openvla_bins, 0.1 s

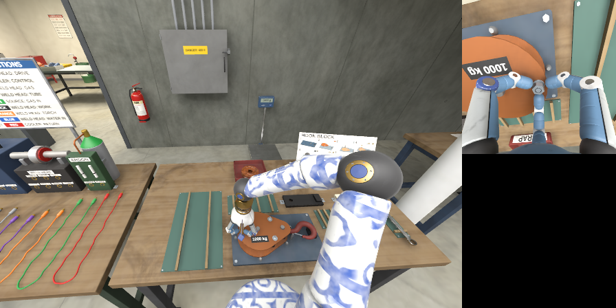R 43 317 705, -1 80 60, -80 -36 47, 24, tips 0 -20 132, 18 10 133, -18 10 132. Base. Camera 744, 0 -80 -60

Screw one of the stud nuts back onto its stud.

128 128 128 129 92 101 44 128 128 128 128 128 128 128 128 128 128 128 128
